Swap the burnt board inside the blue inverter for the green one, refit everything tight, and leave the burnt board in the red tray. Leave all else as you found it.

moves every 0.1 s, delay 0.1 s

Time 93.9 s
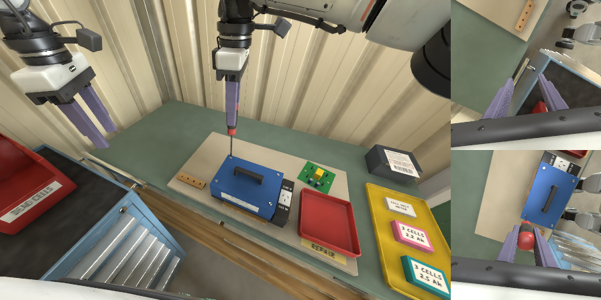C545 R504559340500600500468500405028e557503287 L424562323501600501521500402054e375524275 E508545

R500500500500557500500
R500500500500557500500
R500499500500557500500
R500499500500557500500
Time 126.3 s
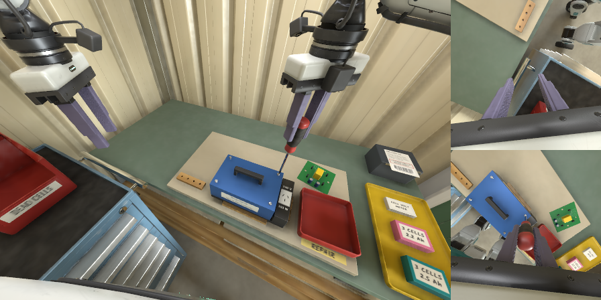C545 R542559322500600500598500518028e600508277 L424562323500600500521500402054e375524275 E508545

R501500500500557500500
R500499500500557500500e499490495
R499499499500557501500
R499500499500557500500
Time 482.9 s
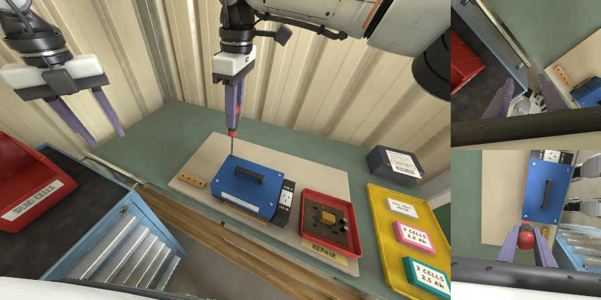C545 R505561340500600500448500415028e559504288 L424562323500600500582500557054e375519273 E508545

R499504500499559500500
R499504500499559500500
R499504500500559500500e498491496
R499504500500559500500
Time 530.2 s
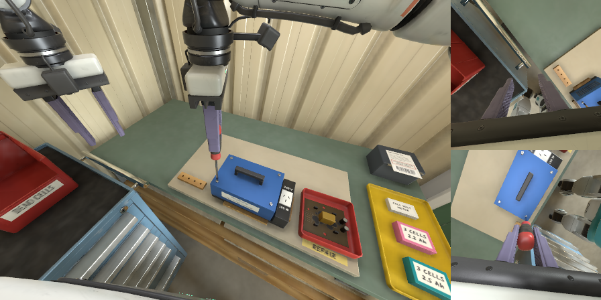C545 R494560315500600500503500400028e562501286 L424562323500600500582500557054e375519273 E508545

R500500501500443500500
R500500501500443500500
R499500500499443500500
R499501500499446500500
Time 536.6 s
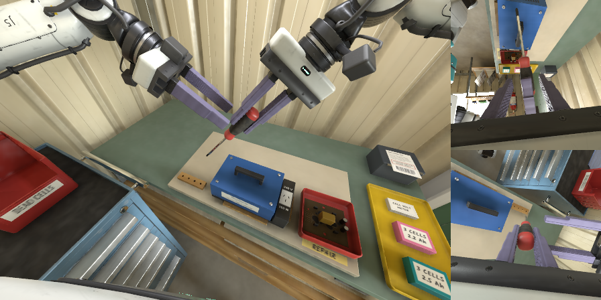C545 R507551322441580508420441511028e606507271 L502547323576564489514500599057e389518289 E508545

L518515497e508501507
L513512498
L507505500
L502501500
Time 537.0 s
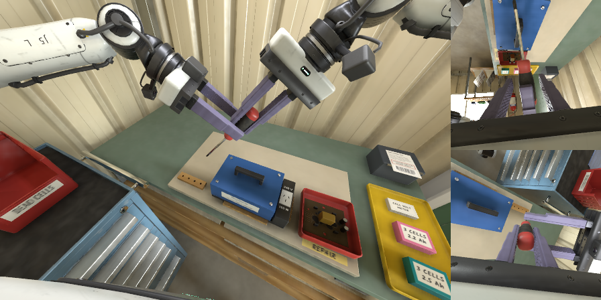C545 R507551322441580508420441511028e606507271 L509553322576564489514500599057e393518293 E508545

hold
L500500500500499500460
L500500500500500500460
L500500500500500500460
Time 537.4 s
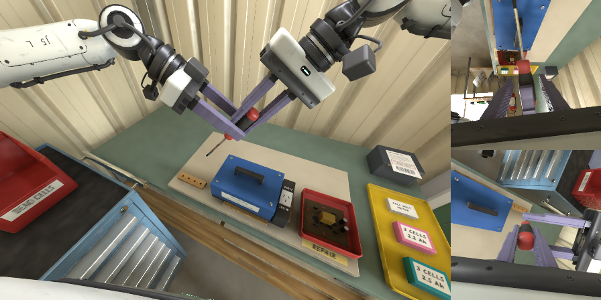C545 R507551322441580508420441511028e606507271 L510553322576564490513500599057e393518293 E508545

hold
L500500500500500500465
L499500499
hold
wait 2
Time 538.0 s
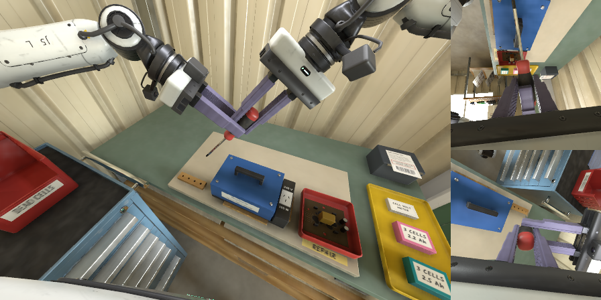C545 R507551322441580508420441511028e606507271 L509553322576564490513500599032e393518293 E508545

hold
hold
R500500501500500500526
hold
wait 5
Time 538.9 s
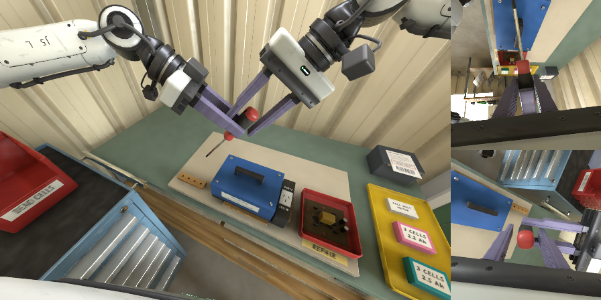C545 R507551322441580508420441511054e606507271 L509553322576564490513500599032e393518293 E508545

hold
R506493499
R515479497
R522470496
R525470496500500499500
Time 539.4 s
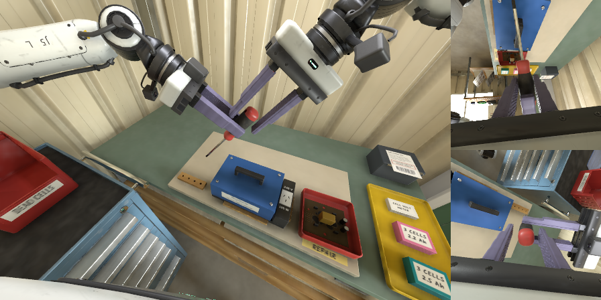C545 R510547322441580508420440511054e607506269 L509553322576564490513500599032e393518293 E508545

R527476495500500496500 L492501501
R529484492499500493500e505489488 L478505504501500500500
R532494489498499490500e504489488 L468509507504503502500
R535504488498499486500 L465515511509508504500
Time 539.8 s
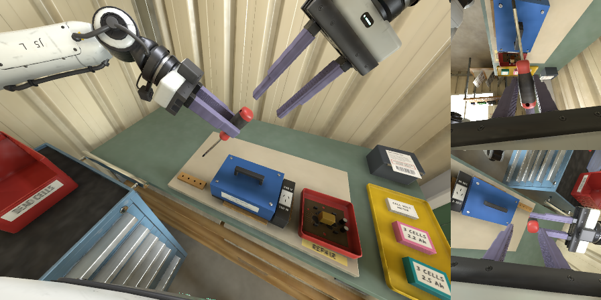C545 R522536319445583508417445511054e611502264 L505554323576564490513499599032e390520290 E508545

R539511487497500483500 L468519515514513507500
R540513485497501482500 L471521517517516509500
R540513484497500481500 L473523519519519510500
R541514484497500481500 L473525521521522511500
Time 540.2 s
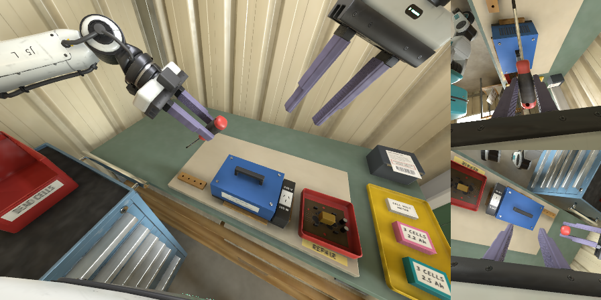C545 R541541312470595504406469513054e613498258 L489563330567574491535480591032e387523289 E508545

R540514485497500481500 L472526522521524512500
R540513485497500481500e502493491 L472526522519525512500
R531509488498500486500 L472525522518526512500
R515503494499500493500 L472525521517527513500
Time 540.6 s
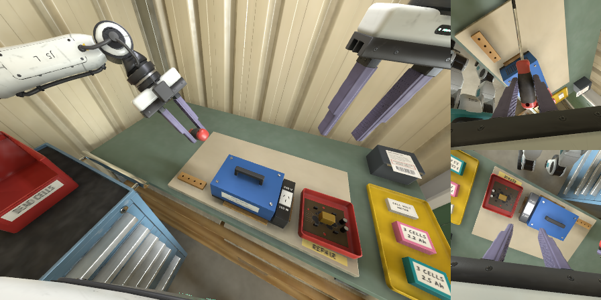C545 R557546306494600501401494514054e614497255 L478573338552585493566466567032e390524291 E508545

L472525521515528513500
L471525523513529513500
L471525522512529513500
L471525522511529513500
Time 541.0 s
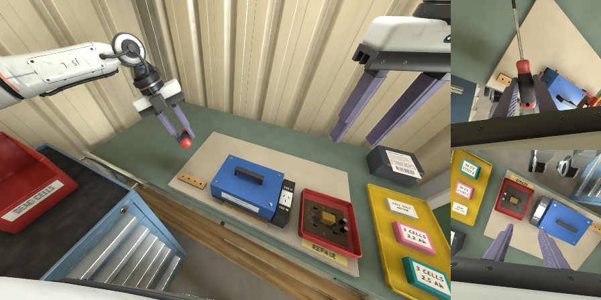C545 R561547305500600500401500514054e614496255 L464586349529596495594472519032e395526296 E508545

L472524522509529513500e512501508
L473524521507529513500e513501508
L476526518505526511500e511504507
L481528514503520509500
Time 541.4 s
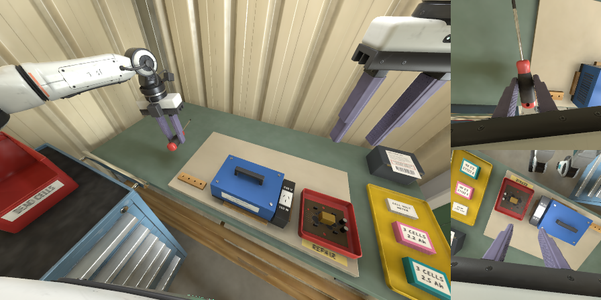C545 R561547305500600500401500514054e614496255 L453595357511599498597489478032e400526299 E508545

L488530510502513506500
L494532505502507503500
L497534502501504502500
L499535501
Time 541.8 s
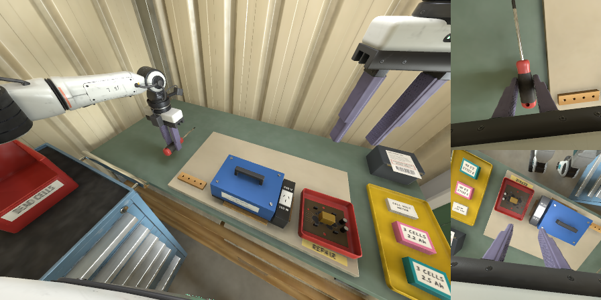C545 R561547305500600500401500514054e614496255 L447609362501600500590499457032e403531301 E508545

L500529501
L500517500
L500507500
L500506499
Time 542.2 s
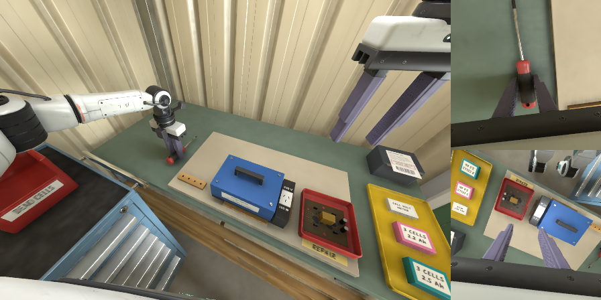C545 R561547305500600500401500514054e614496255 L447621362500600500590500456032e405537302 E508545

L500505500501500500523
hold
hold
hold
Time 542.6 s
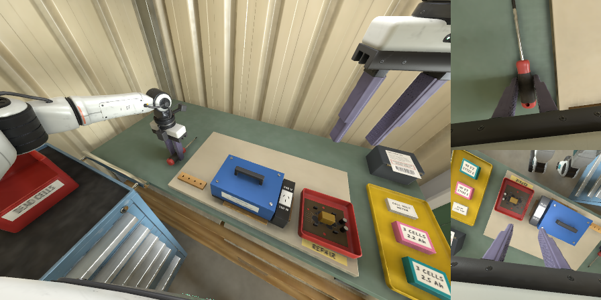C545 R561547305500600500401500514054e614496255 L447622362500600501590501456041e404537303 E508545

hold
hold
hold
hold
L500483500
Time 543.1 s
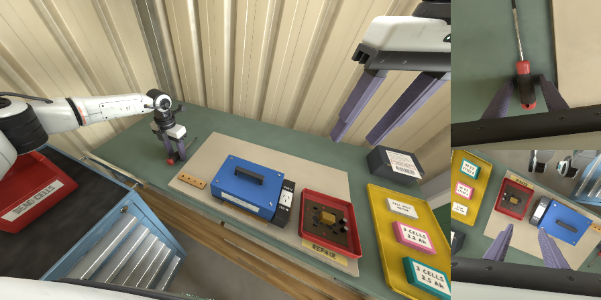C545 R561547305500600500401500514054e614496255 L447623362500600501590501456055e404537302 E508545

L500466500
L500460499
L499462498
L498461495
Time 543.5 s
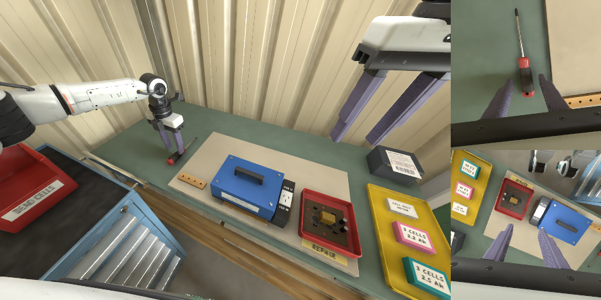C545 R561547305500600500401500514054e614496255 L446607362500600501590501456055e402531301 E508545

L496460491
L492458484
L490457478
L488457476e482482484
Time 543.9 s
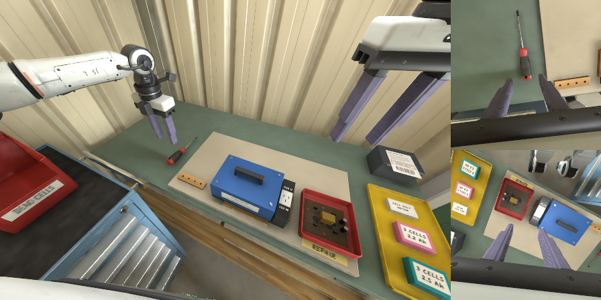C545 R561547305500600500401500514054e614496255 L444591356500600501590501456055e398525298 E508545

L488460477e484483484
L493476485e491490490
L498493494
hold
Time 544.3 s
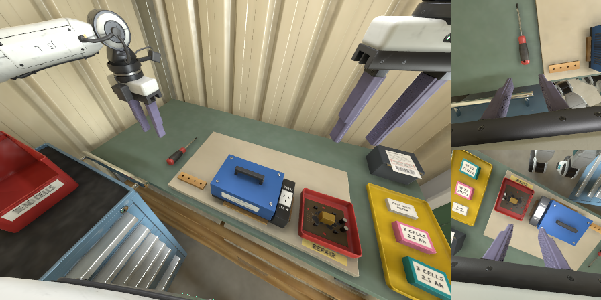C545 R561547305500600500401500514054e614496255 L440577349500600501590501456055e391518292 E508545

hold
hold
hold
hold
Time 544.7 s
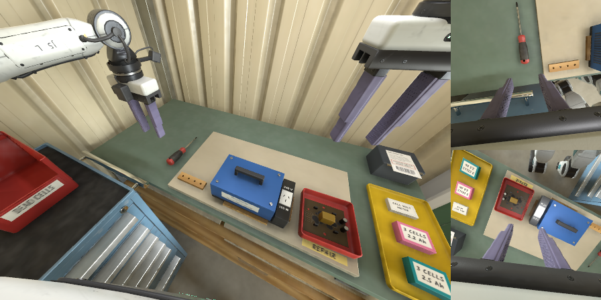C545 R561547305500600500401500514054e614496255 L440577348500600501590501456055e391518292 E508545

hold
hold
hold
hold
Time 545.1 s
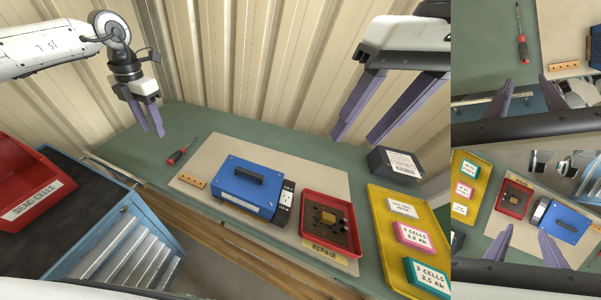C545 R561547305500600500401500514054e614496255 L440577348500600501590501456055e391518292 E508545

hold
hold
hold
hold
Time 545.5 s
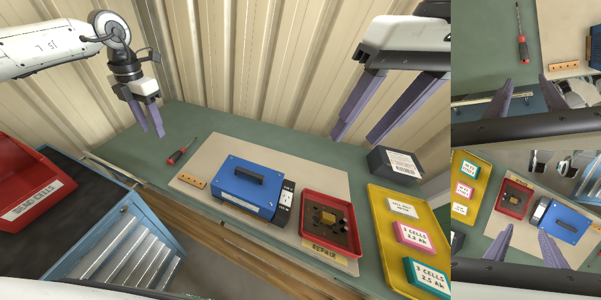C545 R561547305500600500401500514054e614496255 L440577348500600501590501456055e391518292 E508545

done
